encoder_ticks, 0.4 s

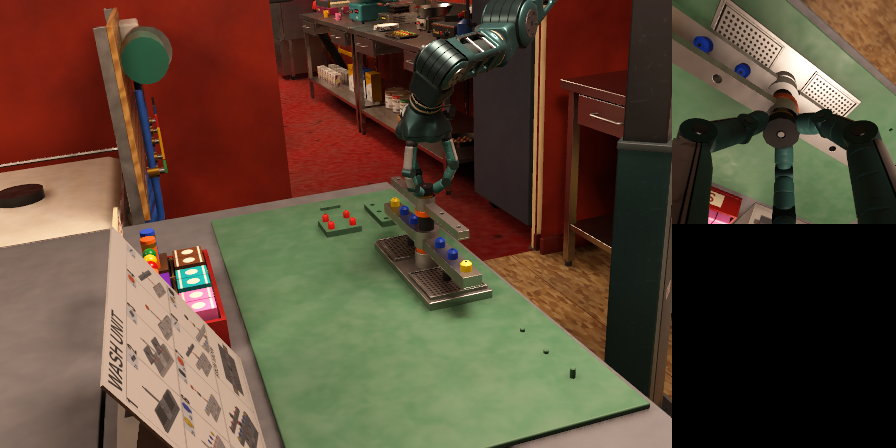R joints -86 60 30 -36 -111 -65, 174 537 1064, 1 0 -100, -81 58 -1, 25, tips 0 -24 151, 17 10 150, -17 10 151. Torso joints 830. Base. Camera -397 1630 1487, 54 -76 -37, -83 -55 -9
1066,2736,2394,1640,790,1311,25,0,-24,151,17,10,150,-17,10,151,830,0,0,2048

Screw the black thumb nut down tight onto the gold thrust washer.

1070,2750,2365,1653,786,1340,11,0,4,135,-13,-6,127,14,-9,126,830,0,0,2047
